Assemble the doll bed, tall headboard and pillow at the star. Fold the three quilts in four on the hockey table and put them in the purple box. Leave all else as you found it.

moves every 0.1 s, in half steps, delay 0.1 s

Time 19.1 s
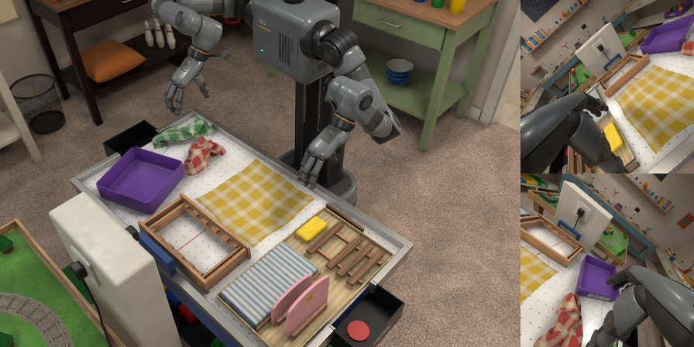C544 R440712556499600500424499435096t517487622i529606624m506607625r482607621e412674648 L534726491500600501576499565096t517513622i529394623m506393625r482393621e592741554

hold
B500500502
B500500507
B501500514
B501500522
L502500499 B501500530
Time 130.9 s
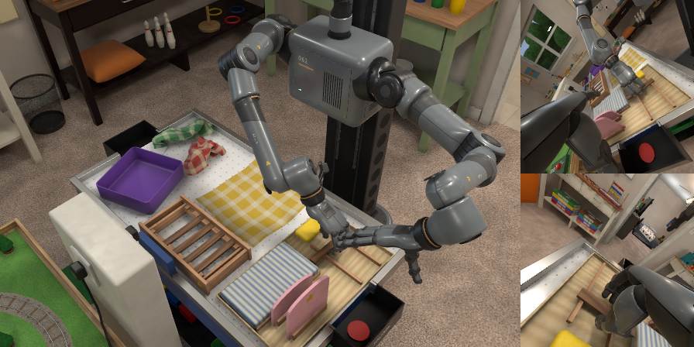C544 R541757454500600499569500428031t517523624i526571624m506571624r485570621e481669537 L562718406486598486582504443096t516526616i533360600m506347601r478353595e628697468

hold
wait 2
R500502500
R500506500
R500508500
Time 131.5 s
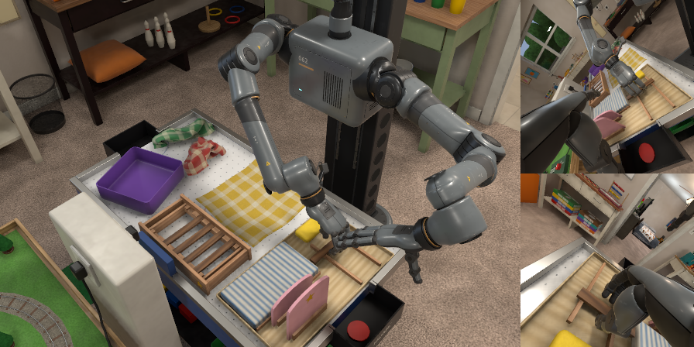C544 R541757454500600499569499428031t517523624i526571624m506571624r485570621e481670537 L562718406486598486582504443096t516526616i533360600m506347601r478353595e628697468

R500508500
R502508499
R502506499502500499500
R500504500
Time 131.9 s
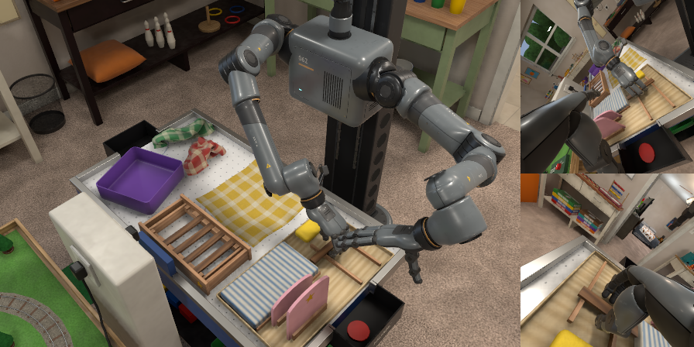C544 R541759454500600499569499428031t517523624i526571624m506571624r485570621e482671537 L562718406486598486582504443096t516526616i533360600m506347601r478353595e628697468

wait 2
Rt500502500m500499500r500499500
Rt500505500i500497500m500496500r500496500
hold
Rt500504500i500496500m500496500r500496500
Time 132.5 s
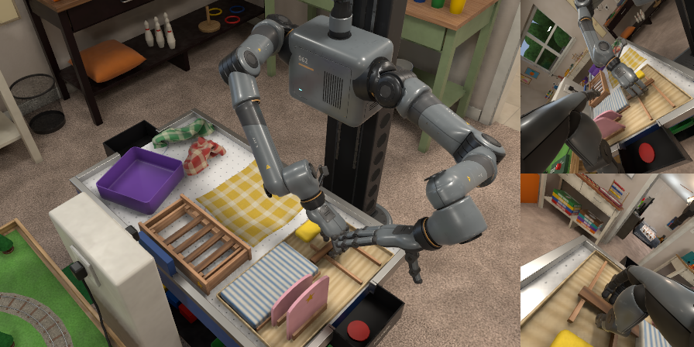C544 R541759454501600500569500428026t517526624i526569624m506569624r486568621e482672536 L562718406486598486582504443096t516526616i533360600m506347601r478353595e628697468

Rt500504500i500497500m500496500r500496500
Ri500496500m500496500r500496500
hold
Rt500502499i500501500m500499500r500497500
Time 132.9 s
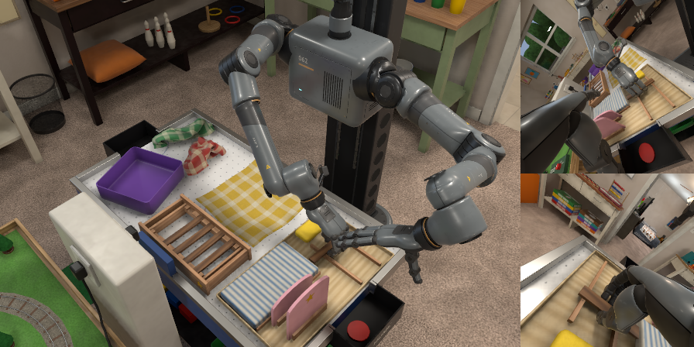C544 R541759454501600500569500428018t517530624i525565624m506564624r486564621e482672537 L562718406486598486582504443096t516526616i533360600m506347601r478353595e628697468

Rt501512496i500496499m500498499r500497500
Rt502521493i499491497m500496498
Ri499489497m500495498r500497499
Rt501518494m500494498r500496499
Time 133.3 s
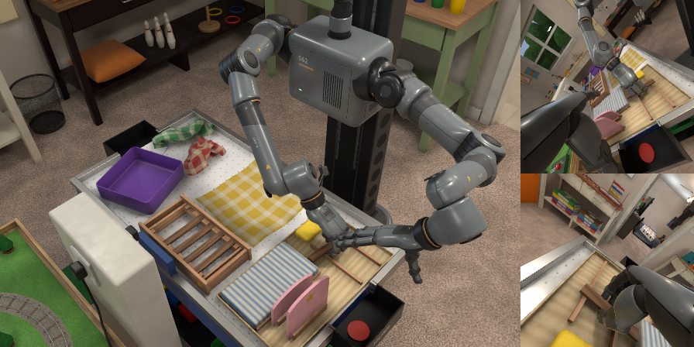C544 R541759454501600500569500428015t518533623i525565624m506564624r486562621e482672537 L562718406486598486582504443096t516526616i533360600m506347601r478353595e628697468

Rt501517494
Rt501516495r500497499
Rt501515495i499490497m500495498
Rt500514496i499491498m500496499
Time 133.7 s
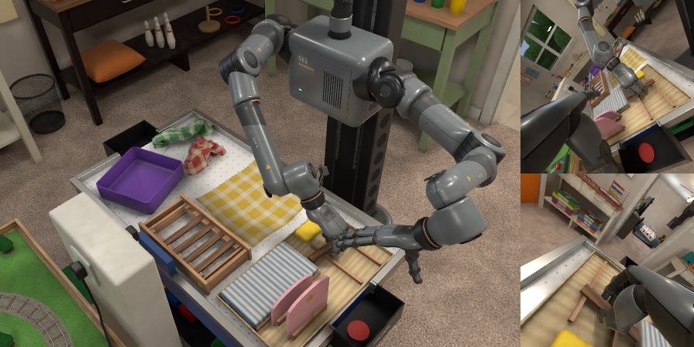C544 R541759454501600500569500428015t518533623i525565624m506563624r486561621e482672537 L562718406486598486582504443096t516526616i533360600m506347601r478353595e628697468

R500490500t500513496i499492498
R500476500
R498458501t500512497i500493498m500497499
R495444503t500510497i500494498r500498499
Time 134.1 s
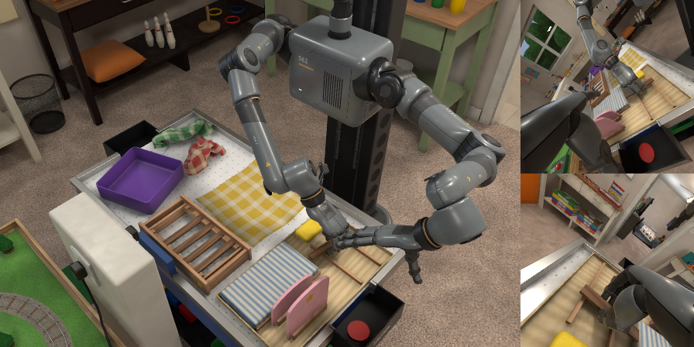C544 R541756454501600500569500428015t517532623i525565624m506563624r486561621e482670537 L562718406486598486582504443096t516526616i533360600m506347601r478353595e628697468

R471448509
R440460515500498500500t500509498i500495499m500498499r500499500
R418474520i500496499
R408488523500496500500
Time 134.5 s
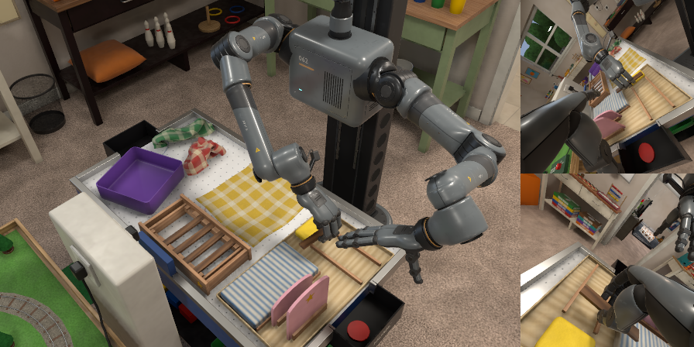C544 R533746456500600500569499428016t517532623i525565624m506564624r486562621e477663541 L562718406486598486582504443096t516526616i533360600m506347601r478353595e628697468

R406498524t500508498r500498499
R410500522503496501500t500507498
R408500523i500496499
R408498523500496500500m500498499
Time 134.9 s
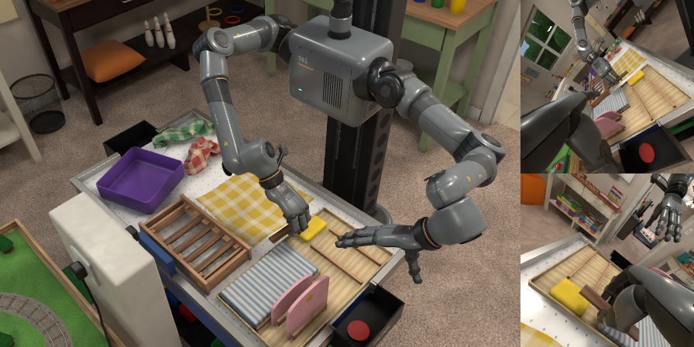C544 R510745461500600500571500430016t517532624i525565624m506564624r486562621e461664551 L562718406486598486582504443096t516526616i533360600m506347601r478353595e628697468

R406498524i500497499r500499500
R407498521500496500500
R407498521
R408498523501498502500t501509497i500495499r500498499
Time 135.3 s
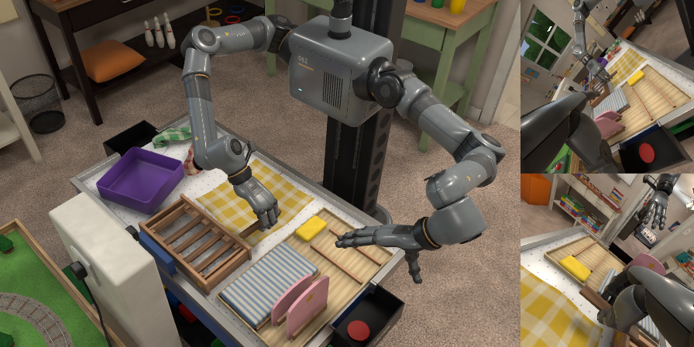C544 R492745465500600500573500432016t517532624i525565624m506564624r486562621e454666558 L562718406486598486582504443096t516526616i533360600m506347601r478353595e628697468

R408500523501496502500m500497499
R408498523500496500500t501511497i500494499m500496499
R408498523t500512497i499493498
R408498523500496500500
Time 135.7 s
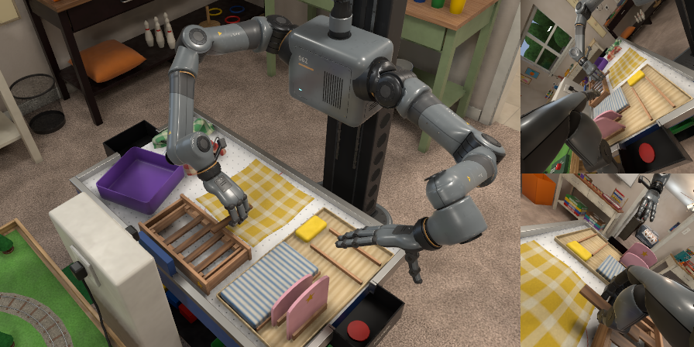C544 R472744470500600500575500433016t517532623i525565625m506563624r486562621e448669565 L562718406486598486582504443096t516526616i533360600m506347601r478353595e628697468

R408498523t500511497
R410498522501498502500t501510497i500494499
R409502520501498502500t501509497i500495499m500497499r500499500
R408508519500496500500
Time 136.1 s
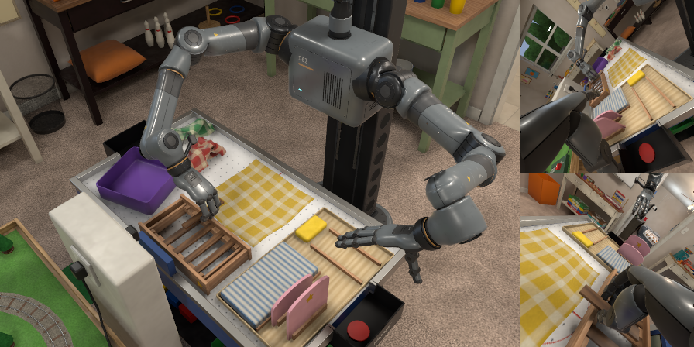C544 R450744475500600500576500435016t517532623i525565625m506563624r486562621e444674571 L562718406486598486582504443096t516526616i533360600m506347601r478353595e628697468

R419514513t500508498i500496499
R436522506
R454522502
R466516500
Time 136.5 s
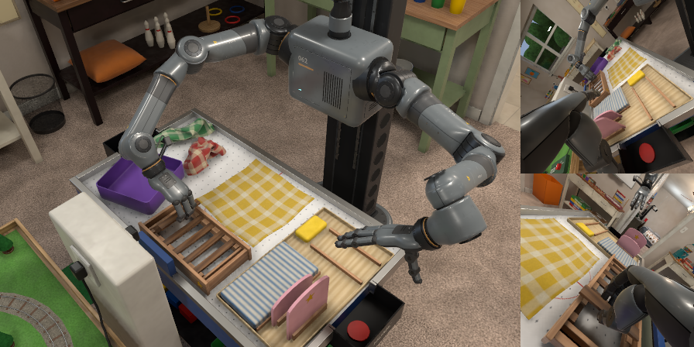C544 R436748477500600500577500436016t517532623i525565625m506563624r486562621e444679569 L562718406486598486582503443096t516526616i533360600m506347601r478353595e628697468

R481508499
R493504499
hold
hold
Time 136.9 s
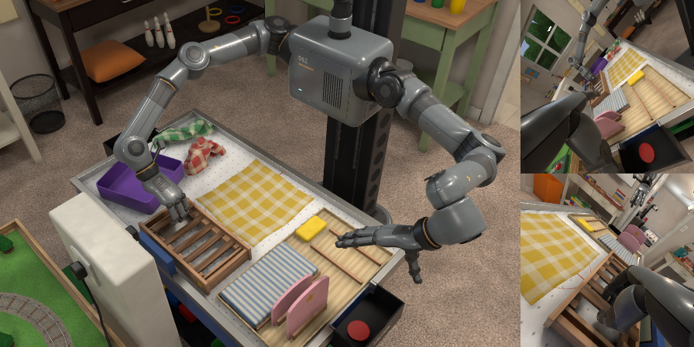C544 R433750477500600500577500436016t517532623i525565625m506563624r486562621e445683567 L562718406486598486582504443096t516526616i533360600m506347601r478353595e628697468

R498502501t500507498m500498499
R496506502500502500500
R498506501
hold
hold
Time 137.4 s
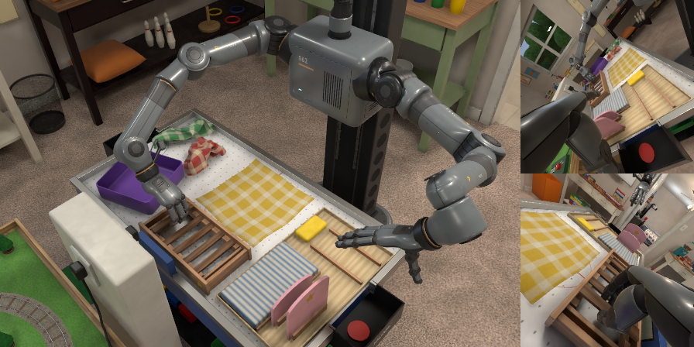C544 R432751477500600500577500436016t517531623i525565625m506564624r486562621e445684567 L562718406486598486582504443096t516526616i533360600m506347601r478353595e628697468

Rt501508498
hold
R500502500
R500504500
R500508500
R500510500
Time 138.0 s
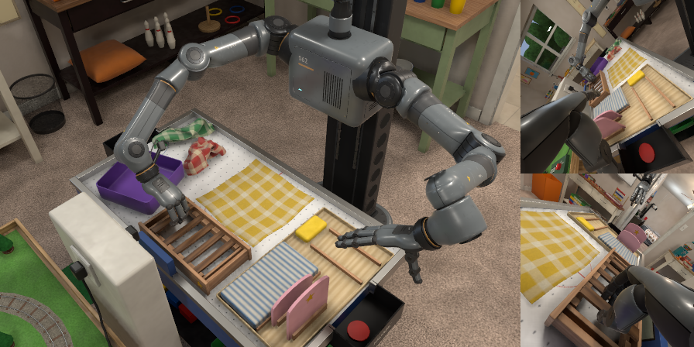C544 R432751477500600500577500436016t517531623i525565625m506564624r486562621e445684567 L562718406486598486582504443096t516526616i533360600m506347601r478353595e628697468

R500512500
R501512502
R501512502
R498510501
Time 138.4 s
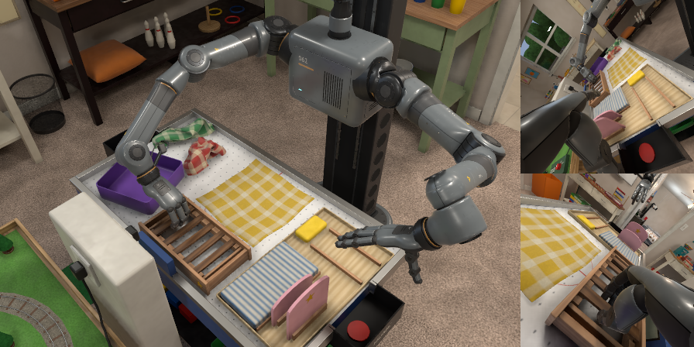C544 R432754477500600500577500436016t517531623i525565625m506564624r486562621e445686567 L562718406486598486582504443096t516526616i533360600m506347601r478353595e628697468

R498510501
R500510500
R500508500
R500500500
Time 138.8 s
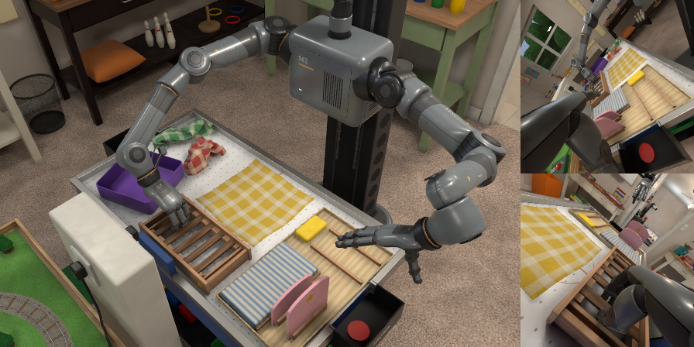C544 R432755477500600499577500436016t517531623i525565625m506563624r486562621e445687566 L562718406486598486582504443096t516526616i533360600m506347601r478353595e628697468

hold
hold
hold
hold
hold
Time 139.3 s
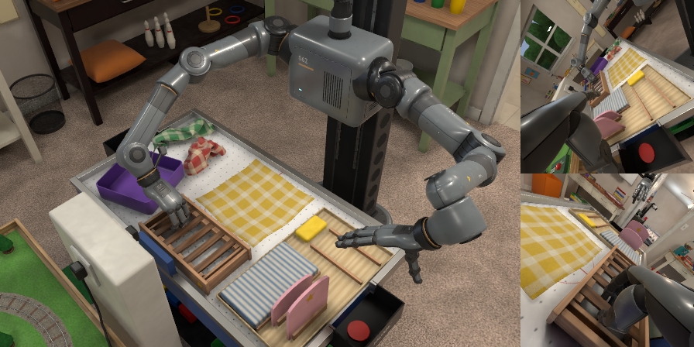C544 R432755477500600500577500436016t517531623i525565625m506563624r486562621e445687566 L562718406486598486582504443096t516526616i533360600m506347601r478353595e628697468

Rt500506499
Rt500502500i500499500m500499500
Rt500499500i500501500m500501500r500501500
Rt500499500i500502500m500502500r500502500
Rt500498500i500502500m500503500r500503500
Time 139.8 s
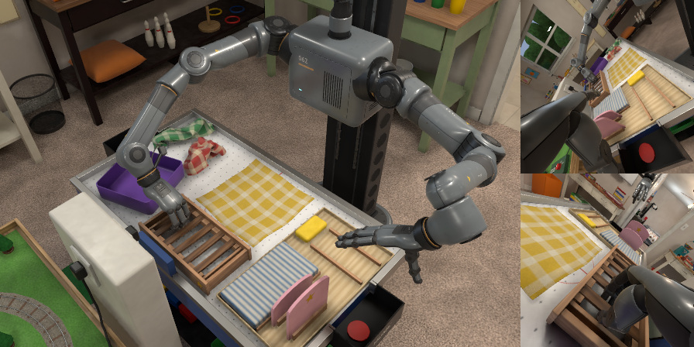C544 R432755477500600500577500436018t517530624i525565625m506564624r486562621e445687566 L562718406486598486582504443096t516526616i533360600m506347601r478353595e628697468

Rt500498500i500502500
Rm500503500
Rt500497500
R500496500i500499500
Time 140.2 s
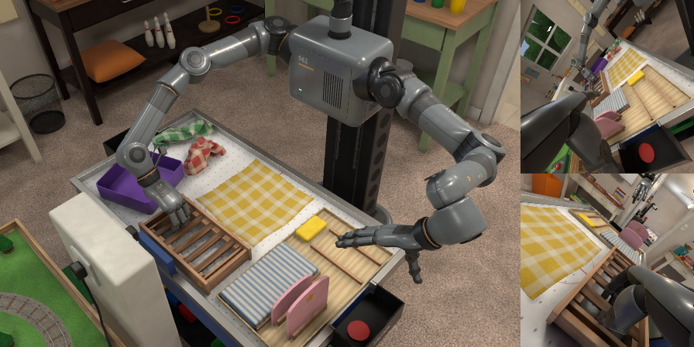C544 R432755477500600500577500436020t517530623i525568625m506565624r486565621e445687566 L562718406486598486582504443096t516526616i533360600m506347601r478353595e628697468

R500484500t500497500m500503501
R500472500t500497500m500501501
R500464500m500499500r500502500
R501468502m500499500
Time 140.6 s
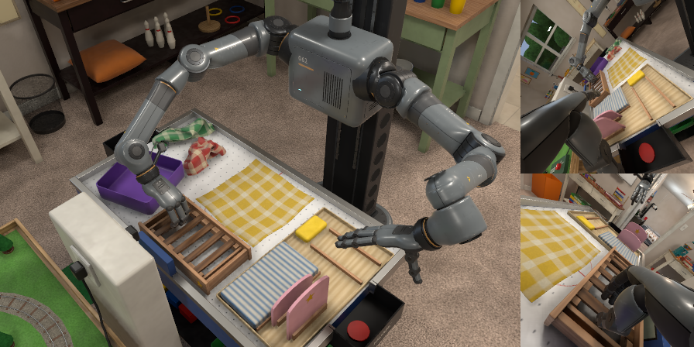C544 R432751477500600500577500436024t517527623i525567625m506568625r486565621e445685567 L562718406486598486582504443096t516526616i533360600m506347601r478353595e628697468

R500480500r500502500
hold
hold
R499498503 Lt500496502i500503503m500504504r500504504
R500490504 L493500499t501481508i495542524m500551523r505546526
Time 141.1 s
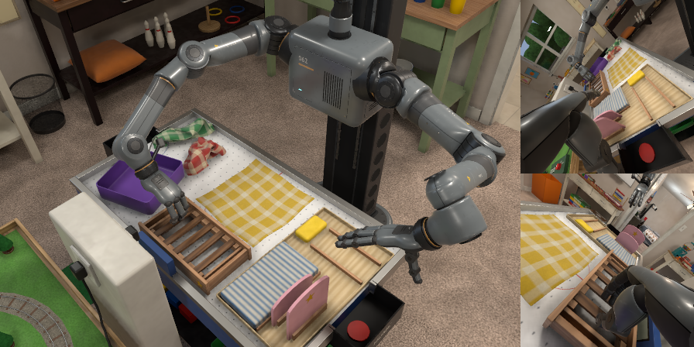C544 R432748476500600500577500436024t517526623i525567625m506567624r486567621e445682567 L562718406486598486582504443096t516526616i533360600m506347601r478353595e628697468

R499478507 L486500498498502501500t501476507i494552524m500557522r505550525
R498466513 L478500496498504501500m500546513
R498454517 L472498494498504501500t500487502i498523504r502518503
R496442527 L462498493496506502500t500492501i499515501m500509501r501512501
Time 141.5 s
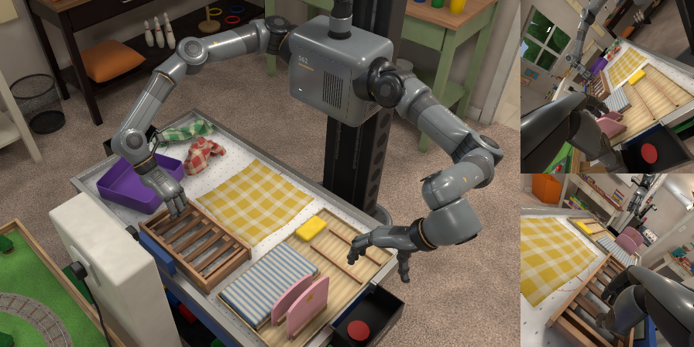C544 R432744478500600500577500436024t517526623i525567625m506567624r486567621e444679570 L559718405485598486581503441085t517506623i528407624m506401624r483401620e626697467

R492438536 L457500491496506502500t500495499i499513500m500512500r501513500
R487444549500506500500 L453500493496506502500t500496498i499511500m500512500r501512500
R483456558500514500500 L453498493494506501500t500492499i499512500m500512500r501512500
R481466567502516499500 L453498493494506501500t500489500i500505500m500512500r501512500
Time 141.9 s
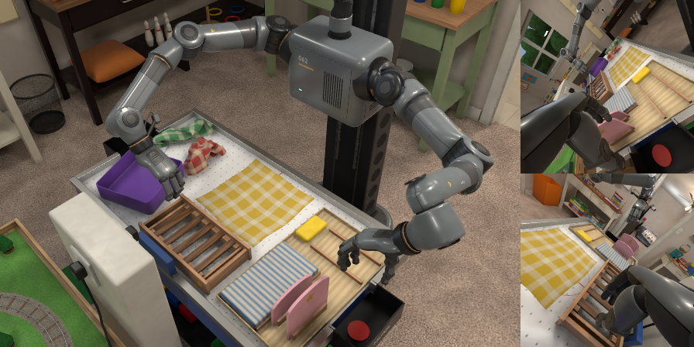C544 R430731486499600500575500434024t517526623i525567625m506567624r486567621e441671579 L550718403484597484578503438061t517497624i526424625m506414625r484416621e618698463

R479476572502516499500 L454500490496506502500t500488500i499506500m500512500r501512500
R479480572500518500500 L454500490496506502500t500489500i500504500m500512500r501511500
R479480572500518500500 L454500490496506502500t500489500m500505500r500505500
R478480575502516499500e506478576 L454500490495508503500t500489500m500505500r500503500
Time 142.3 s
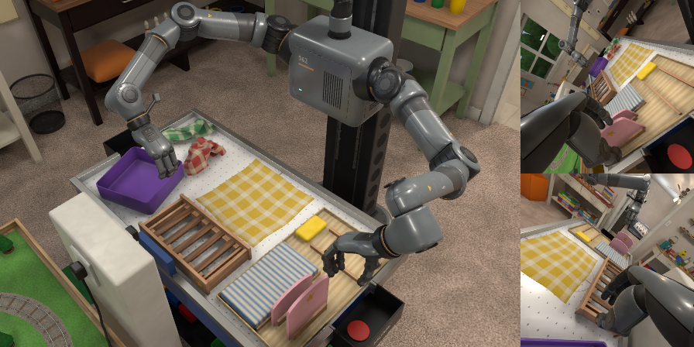C544 R426726500499600500566500425024t517526623i525567625m506567624r486567621e438664596 L540718401482597482575502434037t517484624i525432625m506429625r485430621e610699460

R477480573502516499500e509480570 L455500492495508503500t500497499i500503499m500502499
R479480572501516497500e512484570 L455504492496506500500t501489498i499508498m500506499
R479480572501518497500 L454508494496506500500t500497500i500499500m500501500
R479480572500518500500 L461518498496504502500t500494499i500502500m500501500
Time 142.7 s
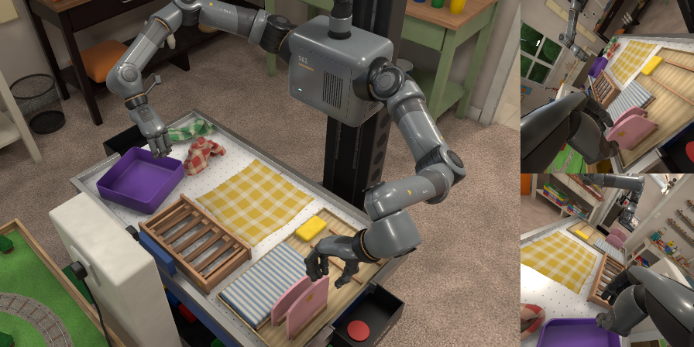C544 R421721516500600500556500417024t517526623i525567625m506567624r486567621e440660612 L530719398480596480572500430023t517474623i525437624m506434624r486433621e601699458

R478480570500516500500 L468530503t499502501i500495501m500499501
R480482562502514499500 L479534507m500499500
R486486550502512499500 L488530506
R490488537500508500500 L491522505i500499500
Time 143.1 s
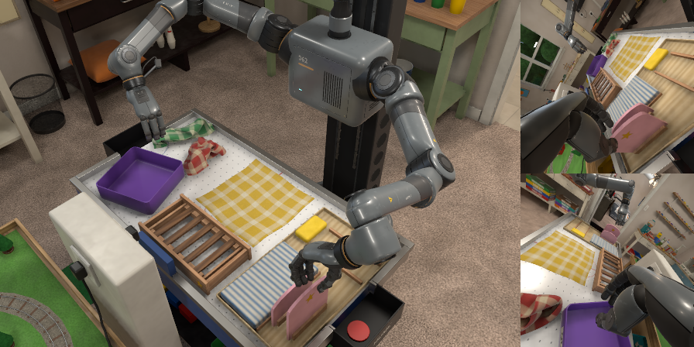C544 R416717531500600500546500411024t517526623i525567625m506567624r486567621e443659626 L523724399480596479570500429020t517472623i525435625m506434625r486433621e596701457

R493492526500506500500 L493516504
R496496513
hold
R500500500 L500500500
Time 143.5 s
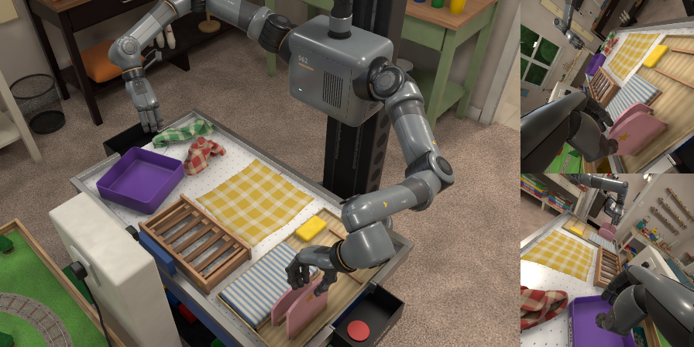C544 R414715537500600499541500409024t517526623i525567625m506567624r486567621e445660632 L522728400479596479570500429022t517473624i525434625m506434624r486433621e596703458

hold
hold
hold
L500504500t500498500i500501500r500502500
L500510500t501492498i500504499m500502499
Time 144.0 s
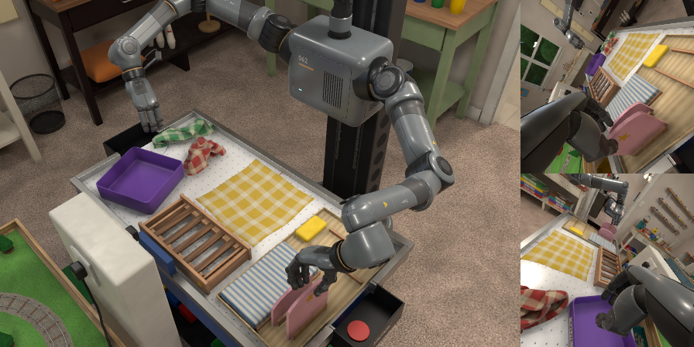C544 R414716537500600500541500409024t517526623i525567625m506567624r486567621e445660632 L522728400479596479570500429022t517473624i525434625m506434624r486433621e596703458

L501516502t500498500i500501500m500501500r500502500
L501520502t501493498i500504499m500502500
L503522501t501489497i500506498m500503499
L501522502500502500500t500501500i500499500m500499500
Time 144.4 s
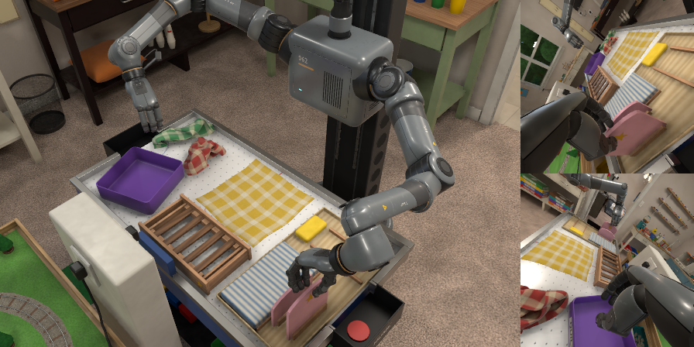C544 R414716537500600500541500409024t517526623i525567625m506567624r486567621e445660632 L522731400479596479570500429016t517468623i525436624m506435624r486435621e597705458

L501522502t500499500i500501500m500501500
L501522502t499509503i500496502m500499501
L501518502t499506502i500498501
L500512500
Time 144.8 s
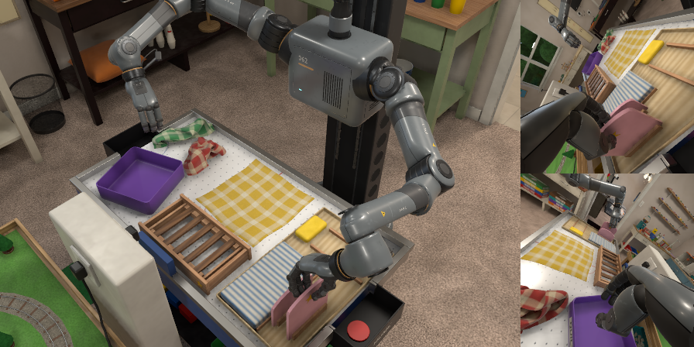C544 R414716537500600500541500409024t517526623i525567625m506567624r486567621e445660632 L522736400479596479570500428012t517466622i525438624m506436624r486436621e597707459

L500506500
hold
hold
hold
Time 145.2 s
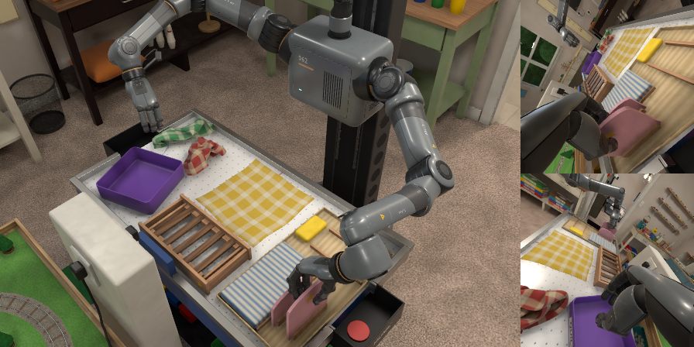C544 R414716537500600500541500409024t517526623i525567625m506567624r486567621e445660632 L522737400479596479570500428018t517471624i525436625m506436624r486436621e598707459

Lt500493500i500505500m500505500r500505500
hold
Li499506500m500505500r500505500
Lt500494500i499506500m500505500r500506500
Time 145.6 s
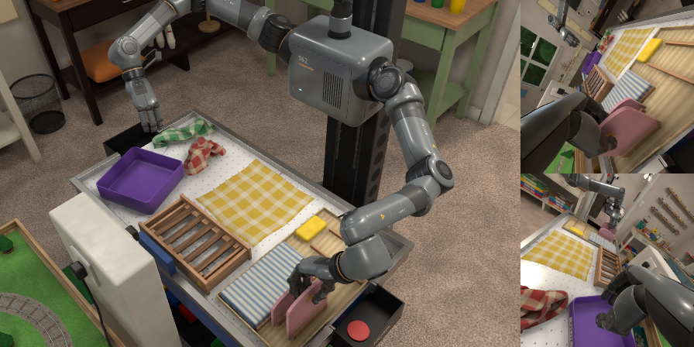C544 R414716537500600500541500409024t517526623i525567625m506567624r486567621e445660632 L522737400479596479570500428011t517466624i525439625m506439625r486439621e598707459

Lt500494500i499506500m500505500r500505500
Lt500499500i500501500m500505500r501506500
Lt501491497i500505498m500501499r500502499
Lt503479491i499510495m500503497r500504498
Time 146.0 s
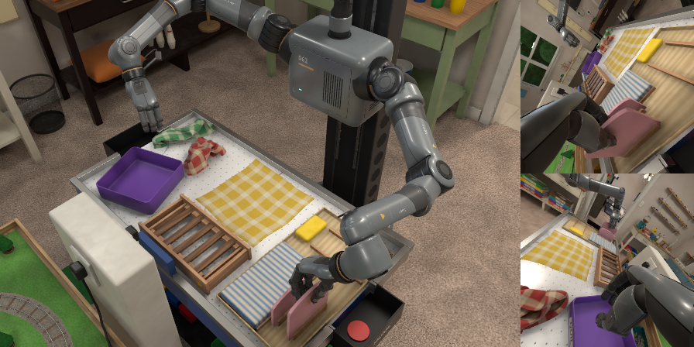C544 R414715537500600500541500409024t517526623i525567625m506567624r486567621e445660632 L522737400479596479570500428005t516465625i524443625m506444625r487444622e598707459

Lt504468485i499516493m500506496r500505498
Lt505468484i499517492m500508496r500505498
Lt505469485i499518492
hold
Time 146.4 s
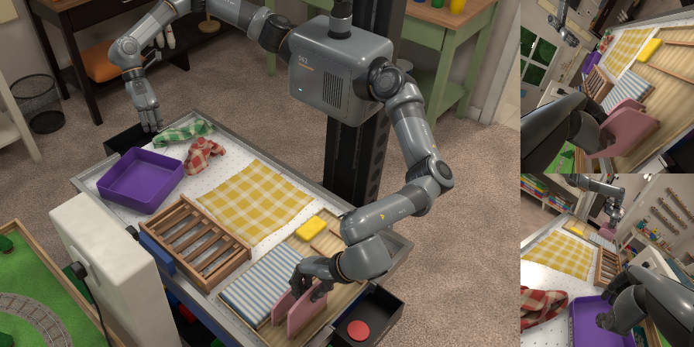C544 R414716537500600500541500409024t517526623i525567625m506567624r486567621e445660632 L522737400479596479570500428002t516462624i524444625m506443624r487444621e598707459

hold
L500496500
L500492500
L500488500
L501486502
L501486502
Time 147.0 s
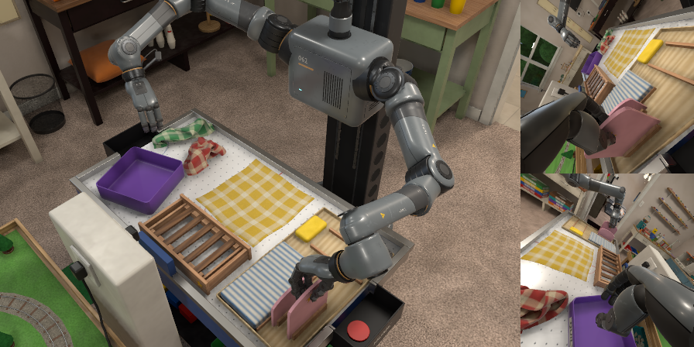C544 R414716537500600500541500409024t517526623i525567625m506567624r486567621e445660632 L522736400479596479570500428002t516462624i524444625m506443624r487444621e597707459

L500486500
L500488500
hold
hold
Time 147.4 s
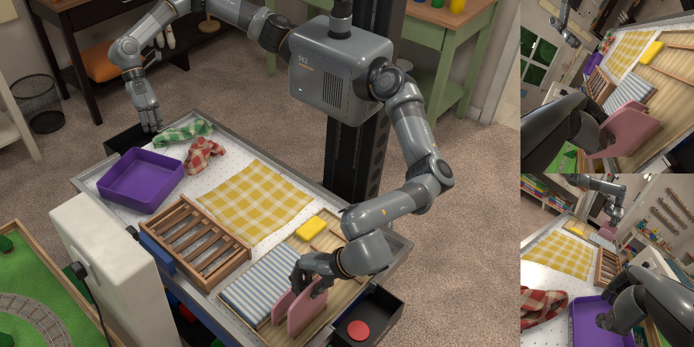C544 R414716537500600500541500409024t517526623i525567625m506567624r486567621e445660632 L522734400479596479570500428002t516462624i524444625m506443624r487444621e597706459

hold
L500488500
L500476500
L501462502
L501450502e503476496
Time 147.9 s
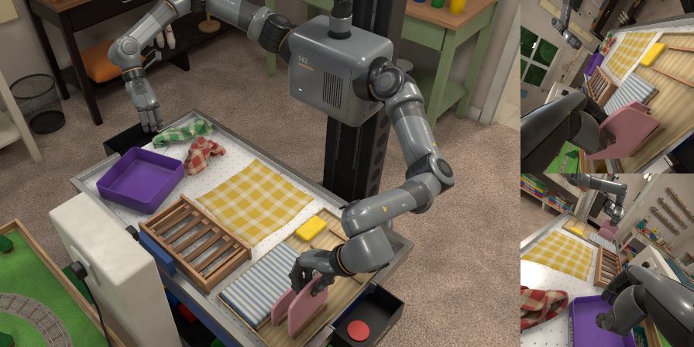C544 R414716537500600500541500409024t517526623i525567625m506567624r486567621e445660632 L522730400479596479570500428002t516462623i524443625m506443624r487444621e597705458

L500436500
L498426501
L492424506
L482432514
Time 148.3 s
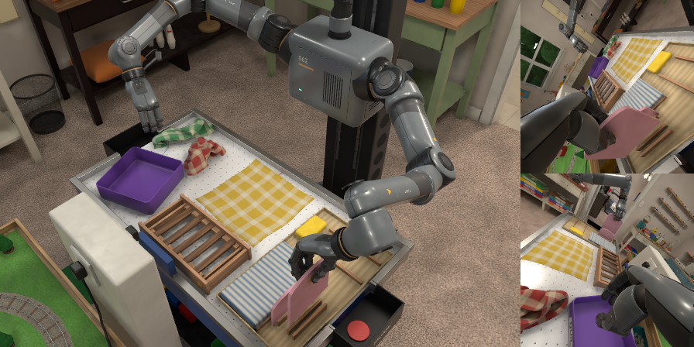C544 R414716537500600500541500409024t517526623i525567625m506567624r486567621e445660632 L522716400479596479570500428002t516462623i524443625m506443624r487444621e596699457

L462456527
L444484540498498501500
L435498545
L435500545
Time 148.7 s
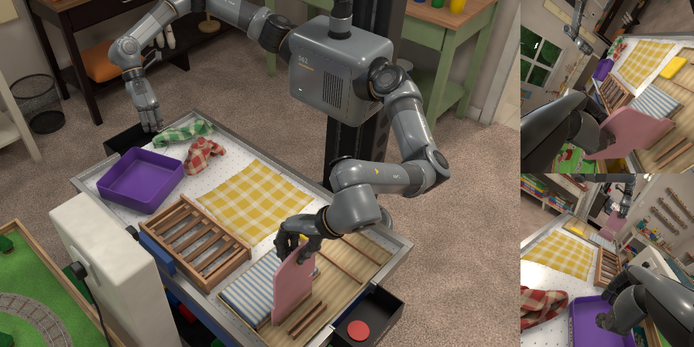C544 R414716537500600500541500409024t517526623i525567625m506567624r486567621e445660632 L512709407479595478570499429002t516462623i524443625m506443624r487444621e592696456

L437500544
L435500545
L436500547500498500500e473502500
L436502547e473500500
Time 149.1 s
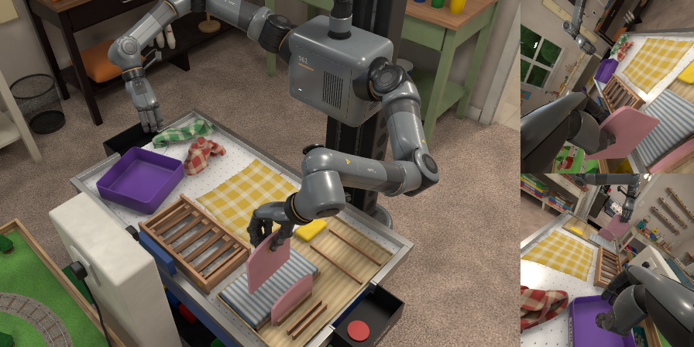C544 R414716537500600500541500409024t517526623i525567625m506567624r486567621e445660632 L497709417480595478571499430002t516462623i524443625m506443624r487444621e585699456

L438506546
L440512545
L440520545
L443524546
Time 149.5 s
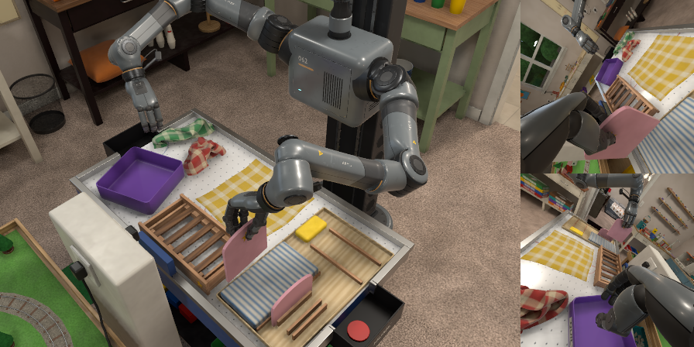C544 R414716537500600500541500409024t517526623i525567625m506567624r486567621e445660632 L485711426480596478571499430002t516462623i524443625m506443624r487444621e580700457

L444526547
L446528544
L458532536
L470532525501500502500
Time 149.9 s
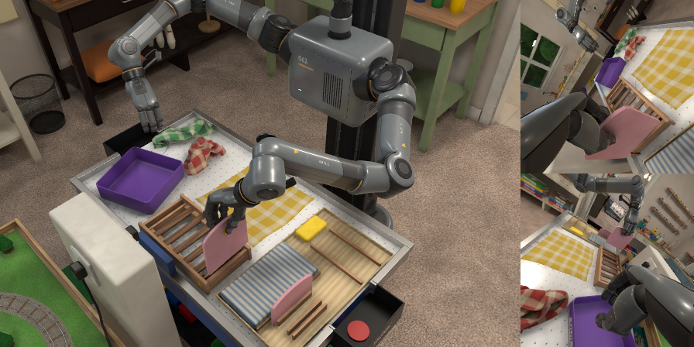C544 R414716537500600500541500409024t517526623i525567625m506567624r486567621e445660632 L473717435480596478571499430002t516462623i524443625m506443624r487444621e573703458

L486532512
L497524504
L503514501t505470486m500507497r500506497
hold
